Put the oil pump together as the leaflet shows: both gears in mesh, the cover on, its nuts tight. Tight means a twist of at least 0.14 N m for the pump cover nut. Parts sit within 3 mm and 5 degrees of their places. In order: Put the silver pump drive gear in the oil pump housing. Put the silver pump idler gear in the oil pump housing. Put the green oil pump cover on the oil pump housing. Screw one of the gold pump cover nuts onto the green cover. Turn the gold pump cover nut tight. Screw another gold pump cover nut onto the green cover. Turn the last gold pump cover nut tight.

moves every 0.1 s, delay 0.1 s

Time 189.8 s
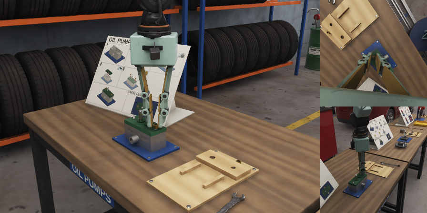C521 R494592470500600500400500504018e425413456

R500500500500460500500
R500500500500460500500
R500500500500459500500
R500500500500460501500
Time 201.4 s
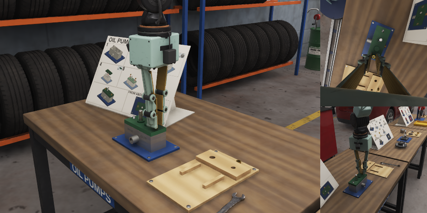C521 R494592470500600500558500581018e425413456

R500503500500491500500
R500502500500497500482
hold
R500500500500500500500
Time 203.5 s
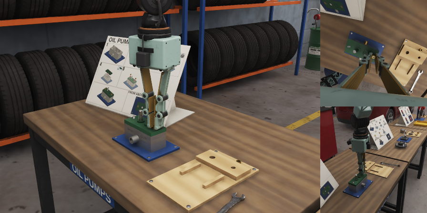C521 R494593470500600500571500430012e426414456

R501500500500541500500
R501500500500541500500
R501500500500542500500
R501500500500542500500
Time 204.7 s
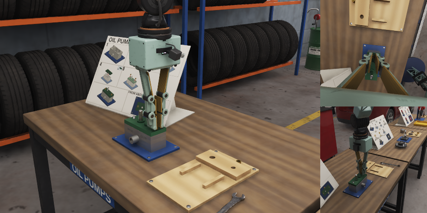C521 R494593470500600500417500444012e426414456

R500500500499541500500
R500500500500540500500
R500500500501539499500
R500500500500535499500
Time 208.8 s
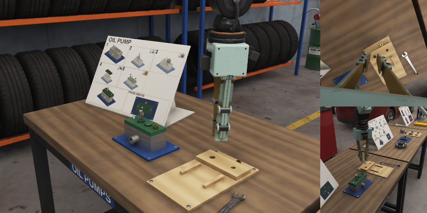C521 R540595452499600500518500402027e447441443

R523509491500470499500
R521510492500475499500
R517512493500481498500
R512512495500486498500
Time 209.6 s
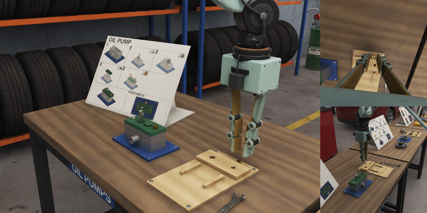C521 R552603447499600500565501424027e454454441

hold
hold
R500503500
R500506500
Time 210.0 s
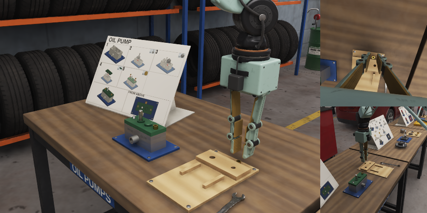C521 R552603447500600500564500424027e454454441

R500511500
R499512500
R500511500499500499500
R500508500
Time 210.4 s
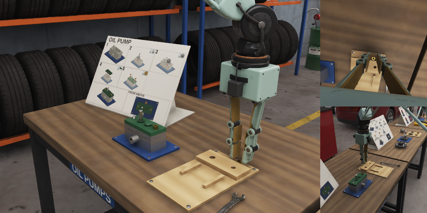C521 R552608447500600500564500424027e455456441

R500505500
R500503500
hold
R500500500500500500474
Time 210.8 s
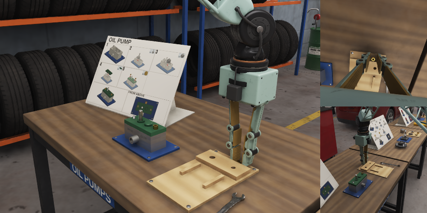C521 R552609447500600499564499424027e455457441

hold
hold
hold
hold
hold
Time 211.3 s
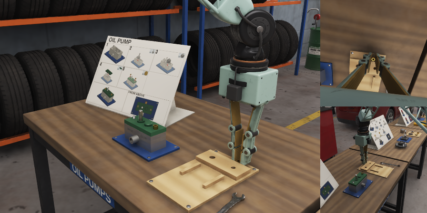C521 R552610447500600499564499423014e455457441

hold
hold
R498492502500499500500
R493483504500496500500
R480475512500487500500
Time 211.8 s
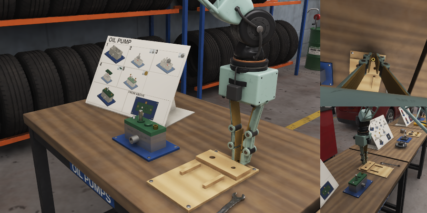C521 R552609447500600500565500424014e455457441

R467475520500478501500
R459478524500472501500
R457480525500469502500
R459484524500467503500
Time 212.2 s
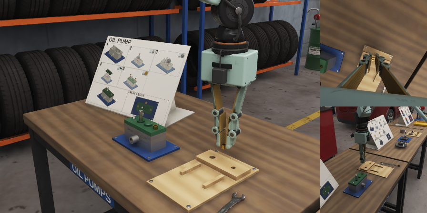C521 R540599454502600500584498445014e447440445

R460485524500466503500
R461486523500465503500
R462486522500465502500
R462486522499465502500
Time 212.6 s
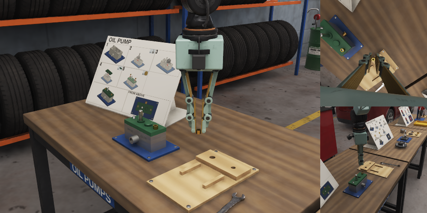C521 R523592464502600500600498492014e437426451

R462486522499465503500
R463486523500465503500
R463487522500465503500
R461486523500465502500
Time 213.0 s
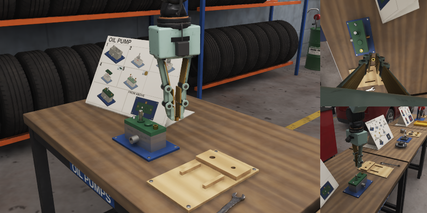C521 R507586473502600499590498543014e427415457

R460486523500466502500
R459488524500467502500
R458492525500469503500
R461502523500474502500
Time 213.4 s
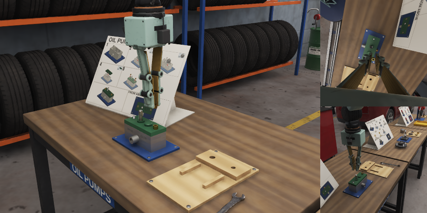C521 R490581483502600500558499581014e416405463

R467513520500479502500
R479522513500486502500
R489524507501493502500
R496519502
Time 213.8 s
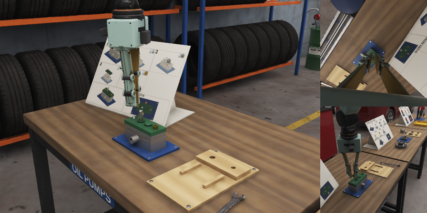C521 R476585491502600499529501596014e412403469

R499512500
R500505500
hold
hold
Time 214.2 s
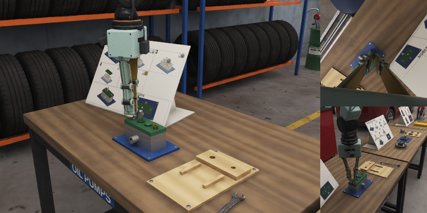C521 R475591492500600500528500596014e415406470

R500500500
R500502500
R500504500
R500506500
R500506500
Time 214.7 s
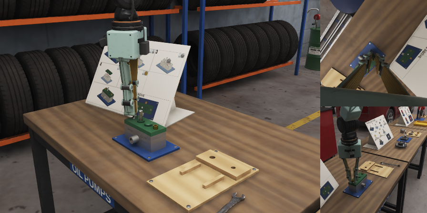C521 R475592492500600500528500596014e416407471

hold
R500500500500500500500
hold
hold
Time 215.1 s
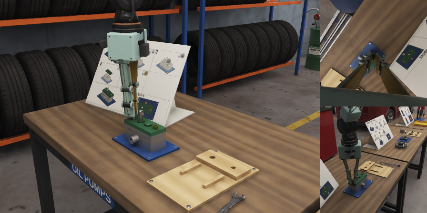C521 R475592492500600499528501596014e416408471

hold
hold
hold
R500500500500500500510
R500500500500500500506
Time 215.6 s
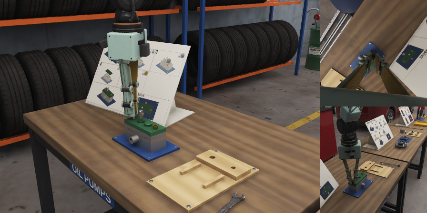C521 R475592492500600499528500596014e416408471

hold
hold
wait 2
R501495500500502500500
R501490500500507500500
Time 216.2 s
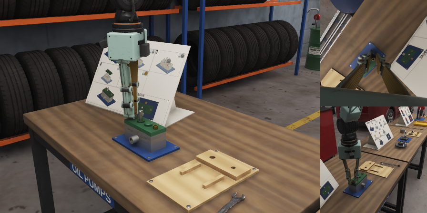C521 R475592492500600499528500596020e416407471

R502489499500517500500
R504494499500526500500
R505499499500527500500
R504502499500522500500
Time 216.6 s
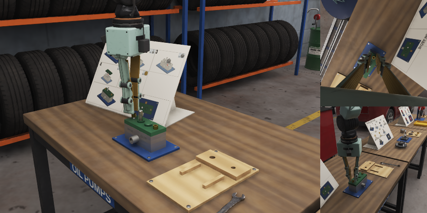C521 R476589491500600500554500584020e415406470

R503502499500515500500
R502502500500509500500
hold
hold
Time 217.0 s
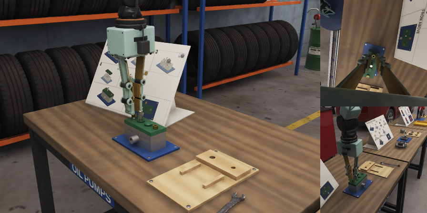C521 R477590491500600500569500572020e416407470

hold
R500502499
R500505499
R500506500
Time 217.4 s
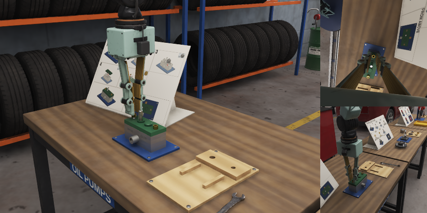C521 R477590491500600500570500572020e416407470

R500505501
R500504500
R500503500500500500480
hold
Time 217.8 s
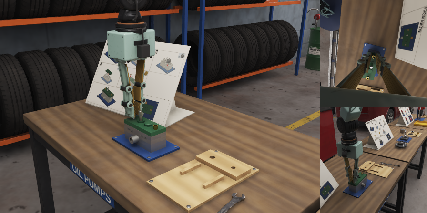C521 R477592491500600499570500572020e417408470

hold
hold
hold
hold
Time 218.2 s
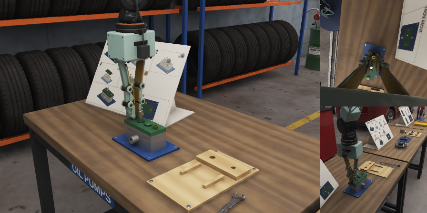C521 R477593491500600499570501572012e417409470

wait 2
R500500500500515500500
R500500500500531500500
R500500500500539499500
R500500500500540499500
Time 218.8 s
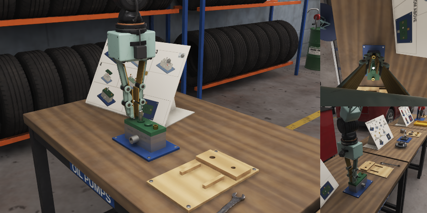C521 R477593491500600500587500548012e417409470

R500500500500540500500
R500500500501540500500
R500500500501541500500
R500500500500541500500
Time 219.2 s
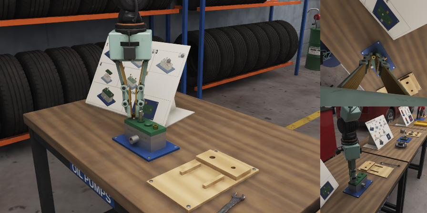C521 R477593491500600500598500483012e417408470

R500500500500541500500
R500500500500540500500
R500500500500541500500
R500500500500541500500
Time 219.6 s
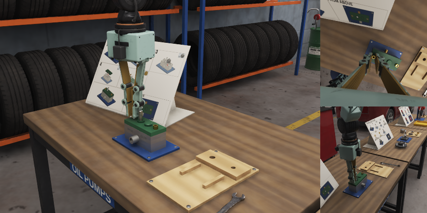C521 R477593491500600500571500429012e417408470

R500500500500540500500
R500500500500540500500
R500500500500541500500
R500500500500541499500
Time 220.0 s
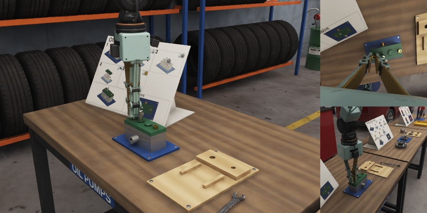C521 R477593491500600499518499402012e417409470

R500500500500541500500
R500500500500540500500
R500500500501540500500
R500500500500541500500
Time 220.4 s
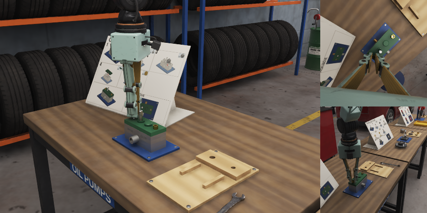C521 R477593491500600500466500406012e417409470

R500500500500541500500
R500500500500540500500
R500500500500540499500
R500500500500540500500
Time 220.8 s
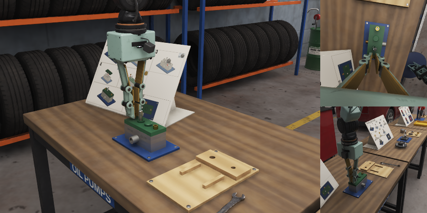C521 R477593491500600500418500442012e417409470

R500500500500539500500
R500500500501532500500
R500500500500522499500
R500500500500513500500
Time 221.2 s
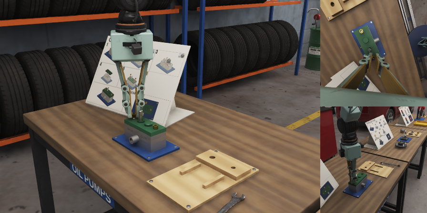C521 R477593491500600500400500494012e417408470

hold
R500500500500501500500
hold
hold
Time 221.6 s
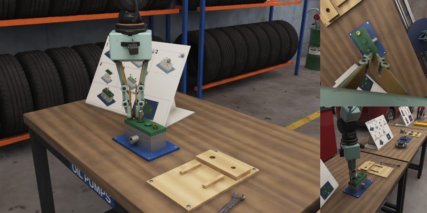C521 R477593491500600500400500499012e417409470

R500500500500500500510
R500500500500500500506
hold
hold
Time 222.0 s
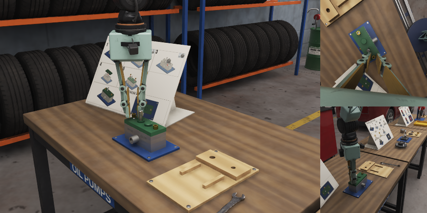C521 R477593491500600500400500499022e417409470

R500498500500497500500
R500495500500491500500
R500494500500482500500
R500495500500470500500
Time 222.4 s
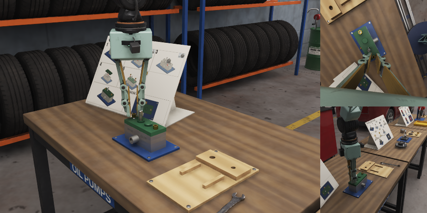C521 R477591491500600500401500485018e416408470

R500498500500461500500
R500499500500458500500
R500500500500458500500
R500500500500459500500
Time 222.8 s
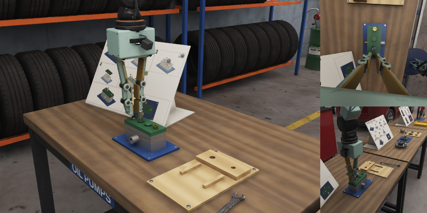C521 R477590491500600500422500437018e416407470

R500500500500459500500
R501500500500458500500
R500500500500458500500
R500500500500459500500
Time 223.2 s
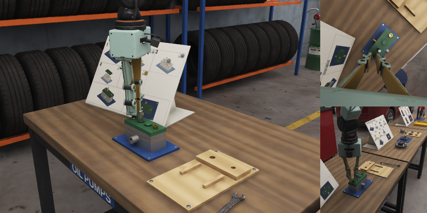C521 R477590491500600500473500404018e416407470

R500500500500459500500
R500499500500458500500
R500500500499458500500
R500500500499459500500
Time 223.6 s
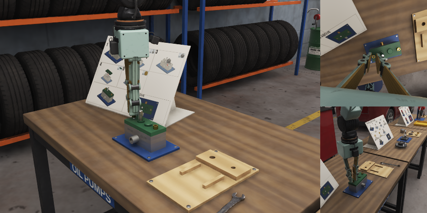C521 R477590491500600500535500406018e416407469

R500500501500459500500
R500500500500458501500
R500500500500458500500
R500501500500458500500
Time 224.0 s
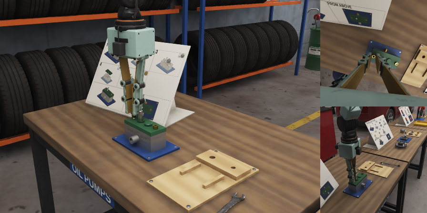C521 R477590491500600500587500451018e416407470

R499499499500459500500
R501500500500459500500
R500500500500459500500
R500500500500458500500
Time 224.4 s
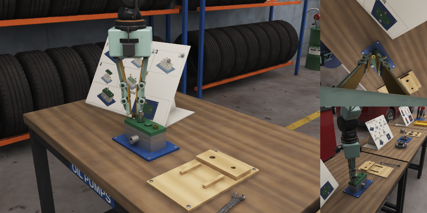C521 R477590491500600500600500503018e416407470

R500500500500458500500
R500500500500458500500
R500501500500459500500
R500502500500462500500
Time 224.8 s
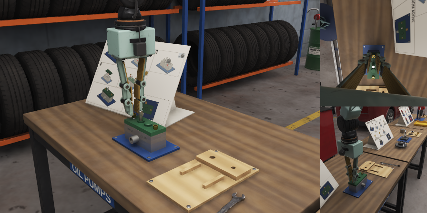C521 R477590491500600500579500561018e416407470

R500504500500471500500
R500505500500481500500
R500505500500490500500
R500503500500496500482
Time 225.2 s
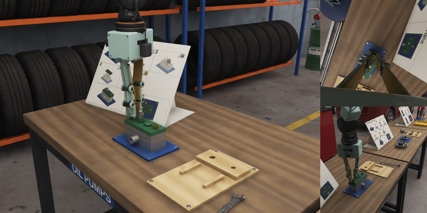C521 R477592491500600500550500587018e417408470

hold
R500500500
hold
hold
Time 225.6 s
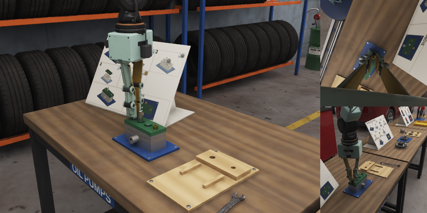C521 R477593491500600500549500587012e417408470

hold
R500500500500515500500
R500500500500531500500
R500500500500538500500
R500500500500540500500
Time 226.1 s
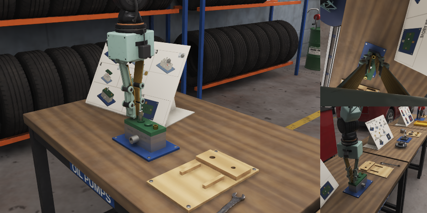C521 R477593491500600500572500569012e417408470

R500500500500541500500
R500500500500540500500
R500500500500540500500
R500500501500541500500
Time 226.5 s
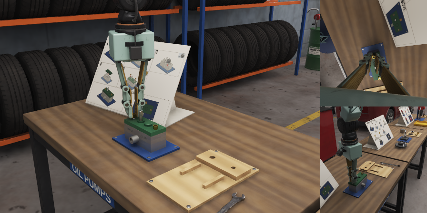C521 R477593491500600500597500524012e417408470

R500500501500541500500
R500500500500541500500
R500500500500541500500
R500500500500540500500
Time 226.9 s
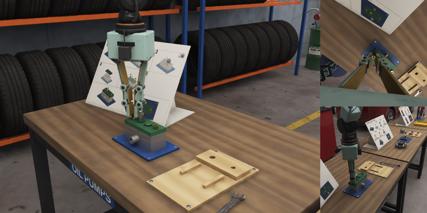C521 R477593491500600500593500463012e417409470

R500500500500540500500
R500500500500541499500
R500500500500541500500
R500500500500541500500
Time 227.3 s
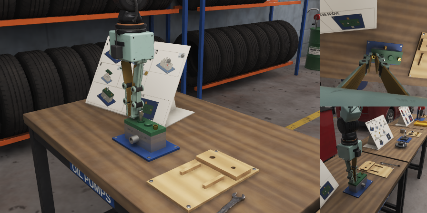C521 R477593491500600500549500413012e417408470

R501500500500541500500
R500500500500540499500
R501500500500540500500
R501500500500541500500
